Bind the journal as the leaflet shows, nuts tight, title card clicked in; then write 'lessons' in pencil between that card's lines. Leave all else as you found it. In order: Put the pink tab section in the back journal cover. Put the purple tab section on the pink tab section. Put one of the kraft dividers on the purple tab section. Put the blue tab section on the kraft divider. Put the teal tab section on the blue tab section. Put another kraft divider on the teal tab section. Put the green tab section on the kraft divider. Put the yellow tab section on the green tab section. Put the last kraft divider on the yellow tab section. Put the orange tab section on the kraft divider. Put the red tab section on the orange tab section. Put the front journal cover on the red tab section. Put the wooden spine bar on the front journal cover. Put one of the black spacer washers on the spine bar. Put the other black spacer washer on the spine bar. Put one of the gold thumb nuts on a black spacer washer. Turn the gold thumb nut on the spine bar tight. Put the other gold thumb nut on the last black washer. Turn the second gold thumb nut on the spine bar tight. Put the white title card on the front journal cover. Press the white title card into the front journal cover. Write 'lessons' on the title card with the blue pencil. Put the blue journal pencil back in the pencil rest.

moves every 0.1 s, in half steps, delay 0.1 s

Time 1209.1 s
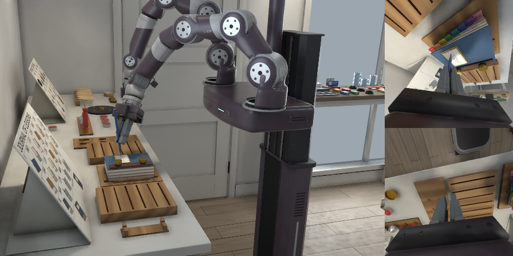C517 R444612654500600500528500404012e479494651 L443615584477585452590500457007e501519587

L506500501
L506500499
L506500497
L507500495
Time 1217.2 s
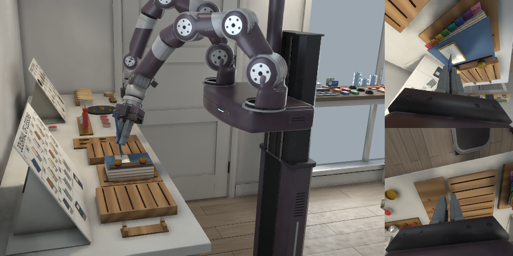C517 R444612654500600500528500404012e478494651 L444614580477585453590500457007e502517585

hold
L502498498
hold
hold
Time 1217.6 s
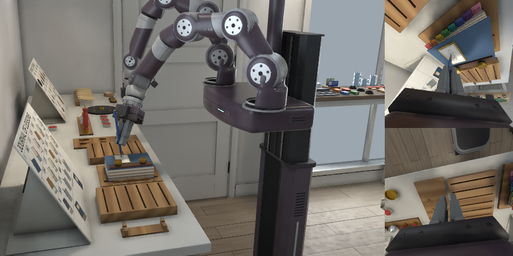C517 R444612654500600500528500404012e478494651 L444615580477585453590500457007e502517585

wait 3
L502498500
L502500500
L506500501
hold
L508500499500500500500
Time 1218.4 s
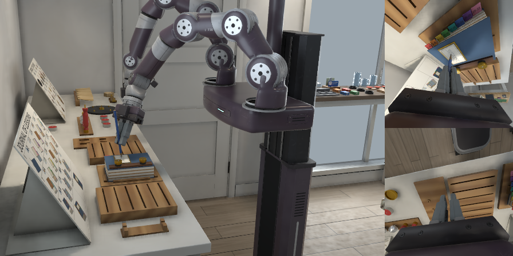C517 R444612654500600500528500404012e478494651 L444615580477585453590500457007e502517585

L508500497
hold
L505500494
L505500494
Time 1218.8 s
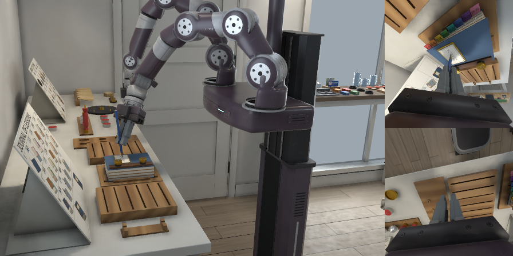C517 R444612654500600500528500404012e478494651 L445615580476585453590501456007e502516585

L505500492
hold
hold
hold
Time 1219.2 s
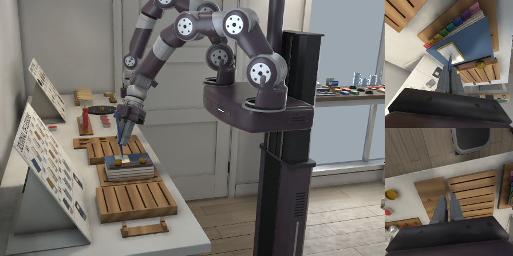C517 R444612654500600500528500404012e478494651 L445615580477585453590501457007e502516585

L502496498
L500494500
L493494507
L489496513
L491500509
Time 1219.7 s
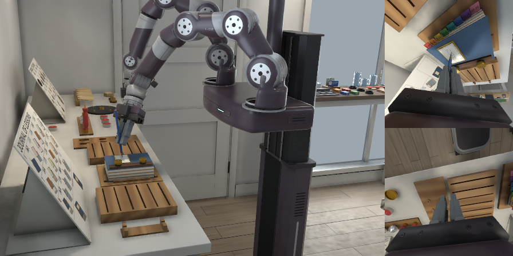C517 R444612654500600500528500404012e478494651 L444614580477585452590500457007e502516585

L498502502
L504502496
L507500493
hold
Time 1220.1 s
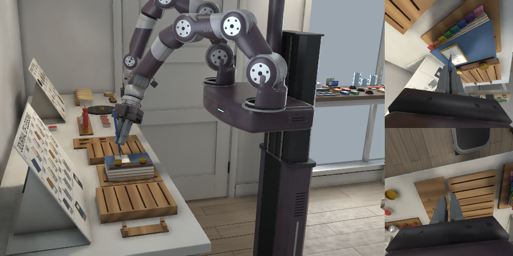C517 R444612654500600500528500404012e478494651 L443615581477585453590500457007e501517586

L506500497
L506500497
hold
L506500497
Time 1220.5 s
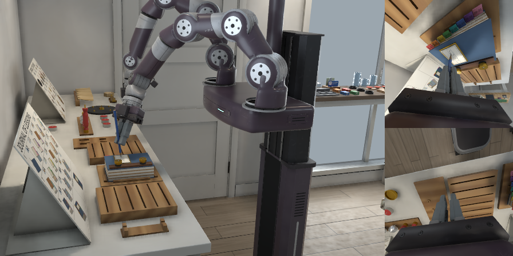C517 R444612654500600500528500404012e478494651 L443615581476585453590501457007e501517586

hold
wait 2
L502494500
L500488500502500498500
L487486505515500493500
